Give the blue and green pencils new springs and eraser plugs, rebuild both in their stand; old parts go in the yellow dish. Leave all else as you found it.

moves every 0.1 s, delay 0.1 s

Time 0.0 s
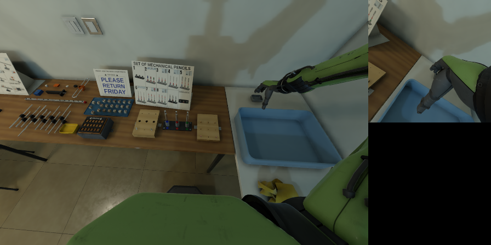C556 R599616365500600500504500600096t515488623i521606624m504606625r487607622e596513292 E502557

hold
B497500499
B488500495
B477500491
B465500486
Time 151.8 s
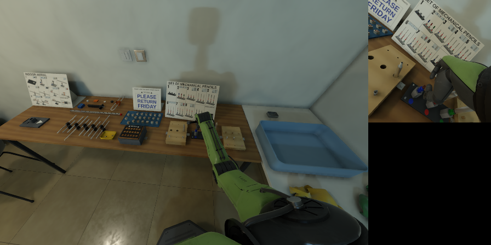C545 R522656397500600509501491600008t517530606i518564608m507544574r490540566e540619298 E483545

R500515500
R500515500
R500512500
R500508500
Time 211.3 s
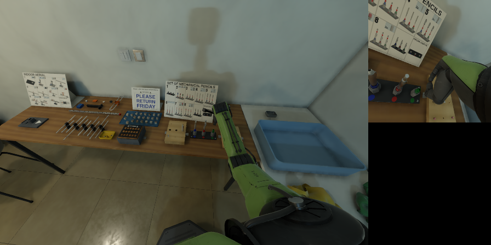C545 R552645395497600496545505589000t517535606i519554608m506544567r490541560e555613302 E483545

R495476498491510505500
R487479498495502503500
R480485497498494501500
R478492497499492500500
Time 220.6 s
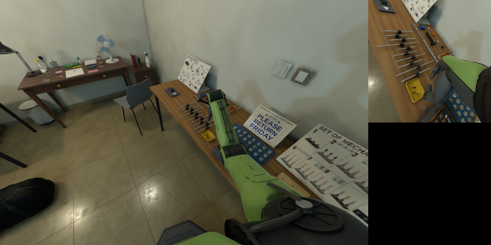C545 R541635393493598484543517589009t518530606i518563608m506544574r490540566e548607310 E483545

hold
hold
B498500495
B494500485
B490500474
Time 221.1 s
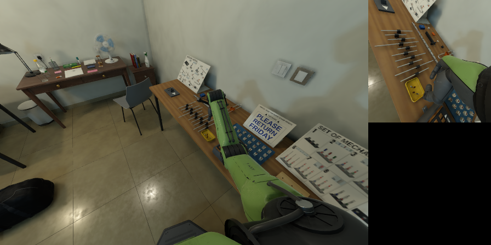C545 R541635393493598484543518589009t518530606i518563608m506544574r490540566e548607310 E483545

R502499498 B486500464
B482501455
R501500499 B479501446
B476501439
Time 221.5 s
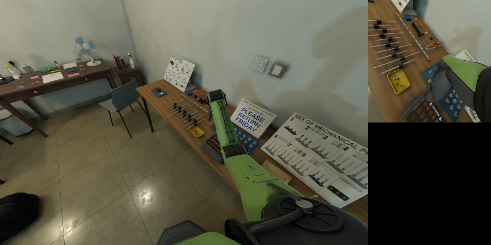C545 R542635393493598484543518589009t518530606i518563608m506544574r490540566e546607312 E483545

R500499499500501500500 B474502433
R500499499 B471502426
R501499499 B470502423
B469502421
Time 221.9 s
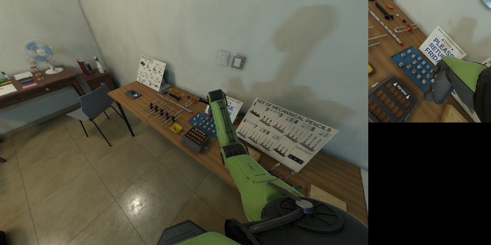C545 R542635393492598484543518588009t518530606i518563608m506544574r490540566e545607313 E483545

B468502418
B468503418
B469503420
B470502424
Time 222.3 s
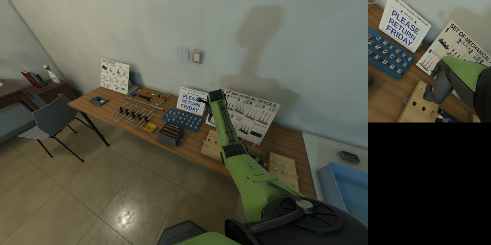C545 R542635393492598484543518588009t518530606i518563608m506544574r490540566e544607313 E483545

B472502430
B474502434
B477502440
B480502449
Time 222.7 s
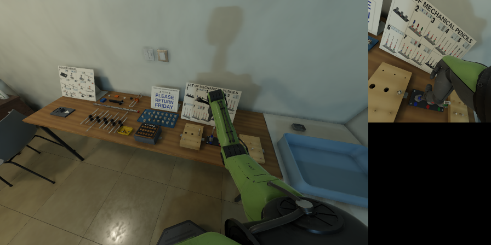C545 R542635393492598484543518588009t518530606i518563608m506544574r490540566e546607312 E483545

R499500500 B484501457
B487501467
R498500501 B491501477
B495501487
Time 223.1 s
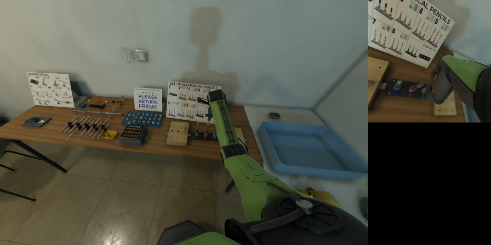C545 R541635393492598484543518588009t518530606i518563608m506544574r490540566e547607311 E483545

R499500501500499500500
hold
hold
hold
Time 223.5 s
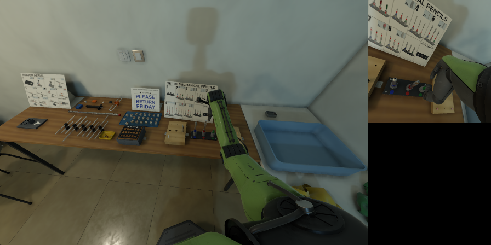C545 R541635393493598484543518589009t518530606i518563608m506544574r490540566e548607310 E483545

hold
R492500499500496500500t500501500 B500500500
R482500498500492500500
R471500497500488500500
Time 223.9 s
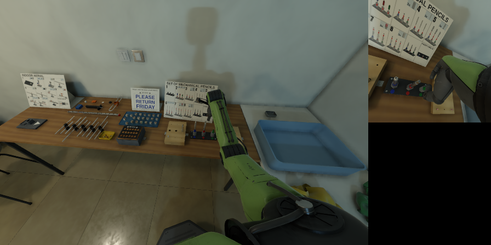C545 R539635393493598484539518590008t518530606i518563608m506544574r490540566e547607310 E483545

R465500496500485500500
R463500495501483500500
R462500495503483500500
R462500495504483500500
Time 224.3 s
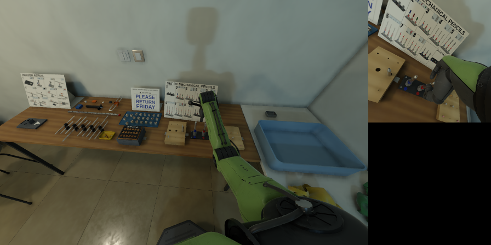C545 R525635391497599484519516597008t518531606i518563608m506544574r490540566e540609309 E483545

R463499496505483500500
R462500495506483500500
R461500495507483500500
R459500495507484501500
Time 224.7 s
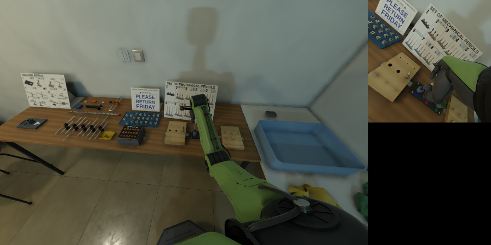C545 R510635389501600491494509599008t518531606i518563608m506544574r490540566e532612305 E483545

R457500494508484502500
R453500493508484502500
R450500493507485502500
R448501493506485503500
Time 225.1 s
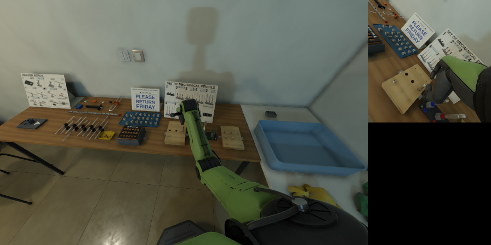C545 R491635388499600503470497595008t518531606i518563608m506544574r490540566e523615300 E483545

R449506493504486502500
R461522495502490501500
R476538497501495501500
R490546498
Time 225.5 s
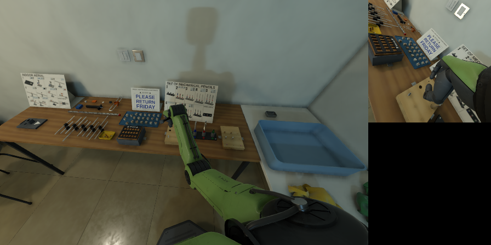C545 R473641386496600508455492589008t518531606i518563608m506544574r490540566e513615297 E483545

R497544499
R499537499
R500530499
R500520500500501500500
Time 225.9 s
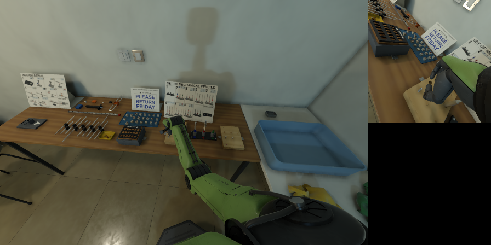C545 R471658385496600508454491589008t518531606i518563608m506544574r490540566e513618294 E483545

R501513500
hold
R500502500
hold
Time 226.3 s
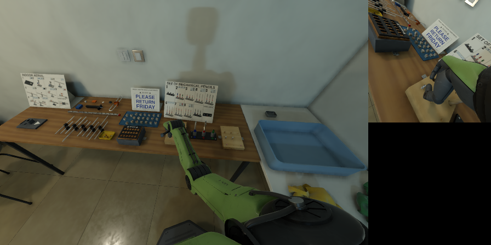C545 R471663385496600508455491589008t518531606i518563608m506544574r490540566e513618293 E483545

hold
hold
R500505500
R500511500
R499515500
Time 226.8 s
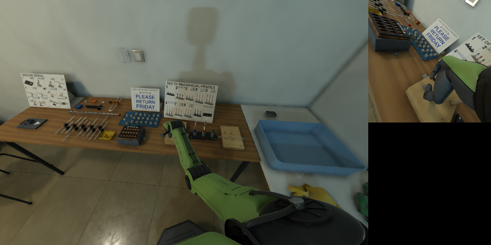C545 R471665385496600508455491589008t518531606i518563608m506544574r490540566e513618293 E483545

R499515500
R499512500
R500509500
hold
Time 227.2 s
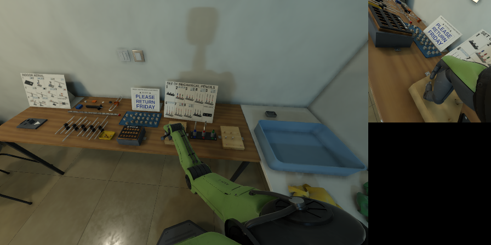C545 R471670385496600508455492589008t518531606i518563608m506544574r490540566e513618294 E483545

hold
R500500500
Rt500504500i501495500
hold
Rt500504500
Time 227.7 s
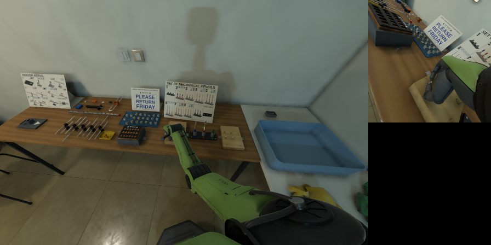C545 R471671385496600508455491589007t518531606i518563608m506544574r490540566e514618294 E483545

Ri500495500
Rt500502500i500495500
Ri500495500
Rt500502500i501495500
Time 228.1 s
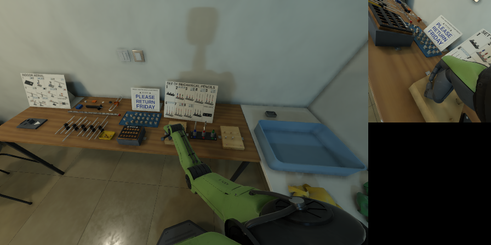C545 R471671385496600508455491589000t518535606i519556608m506544574r490540566e514618294 E483545

Rt500500499i500499499
Ri500499498m500500498r500500498
Rt500503498i500497498m500500497r500500497
hold
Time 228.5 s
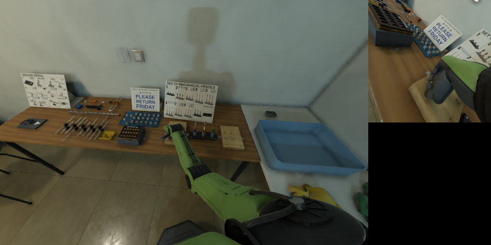C545 R471671385496600508455491589000t518535606i519555608m506544573r490540566e514618294 E483545

Rm500500497r500500497
Rm500500497r500501498
Rr500501498
hold
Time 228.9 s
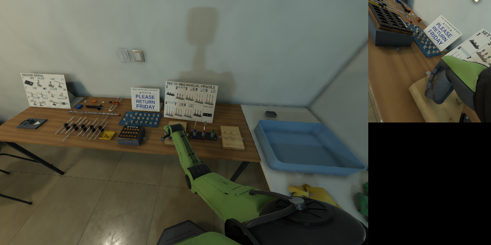C545 R471671385496600508455491589000t517536606i519554608m507544569r490540562e514618294 E483545

R500499500m500500499r500500499
R500497500
R500494500
R500492500
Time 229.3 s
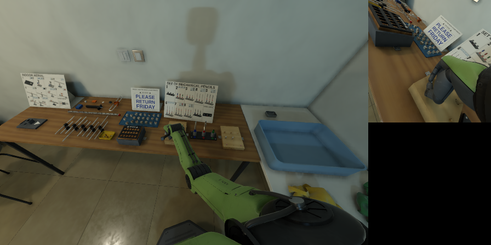C545 R471670385496600508455491589000t517536606i519554608m507544568r490541560e514618294 E483545

R500491499
R500490500
R500487500
R500479500500499500500
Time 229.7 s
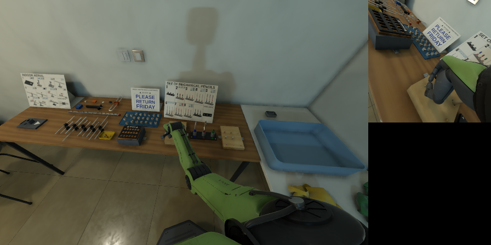C545 R471666385496600508455491589000t517536606i519554608m507544568r490541560e513618293 E483545

R499468500
R499457500500499500500
R501449500
R505447500
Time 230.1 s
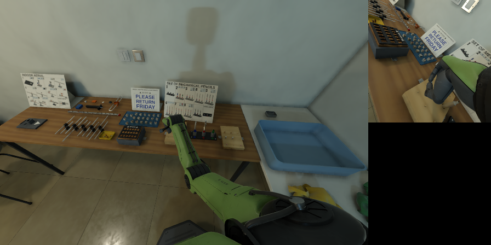C545 R471652385496600508454491588000t517536606i519554608m507544568r490541560e513617294 E483545

R518457502500504500500
R537474504500510500500
R550489506499514500500
R555497506499516500500
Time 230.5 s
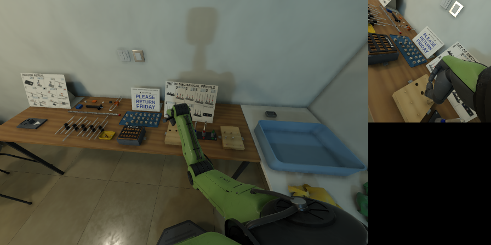C545 R482636386496600508462491592000t517536606i519554608m507544568r490541560e516616297 E483545

R557500506499516500500
R557501506499517499500
R556499507498517499500
R554500507496518499500
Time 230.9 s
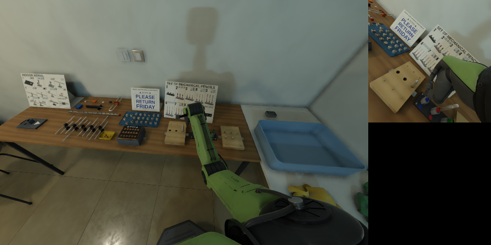C545 R505636389499600507486493599000t517536606i519554608m507544568r490541560e529619298 E483545

R551500506495518500500
R548500506494518500500
R545500505494518500500
R543499505495518501500
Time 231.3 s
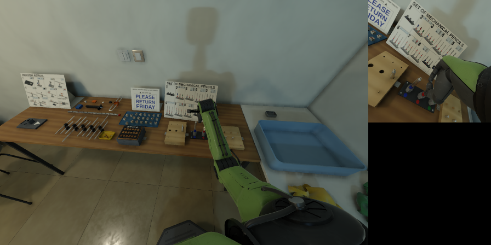C545 R526636391500600500512500599000t517536606i519554608m507544568r490541560e541617301 E483545

R541500505495518501500
R540500504495518501500
R539503504495518501500t501502499r500501499
R538510504496518502500
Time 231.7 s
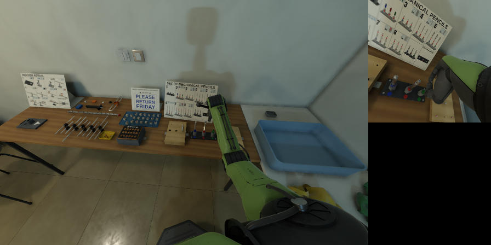C545 R543636393497600493538508592000t517536606i519554608m507544568r490541560e550612305 E483545

R530522503496515502500
R518536501496509502500
R508541500
R502537500499500501500
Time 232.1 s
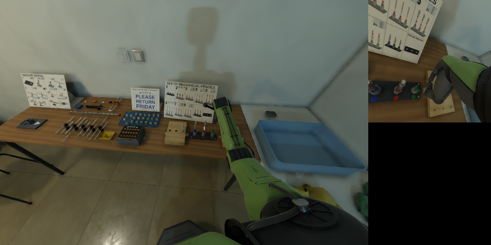C545 R553647394492599488554515583000t518536606i519554608m507544568r490542559e554609307 E483545

R500527500499499500500
R500518500500498500500
R500510500
hold
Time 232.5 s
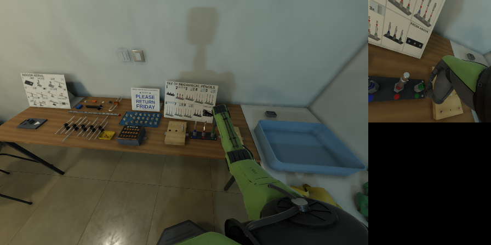C545 R553658394492599487552516584000t518536606i519554608m507544568r490542559e553610306 E483545

R499501499
hold
hold
hold
R499501501499495498500
